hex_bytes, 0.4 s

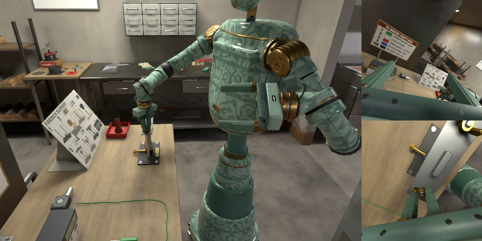R -161 569 981, 0 100 0, 68 0 73, 16. L 106 230 514, -98 7 19, 15 -37 92, 110. Base. Camera 757, 0 47 88, 100 -1 0

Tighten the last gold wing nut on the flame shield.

7F57FD8067EE80E802A8C800800800800800800000800800800
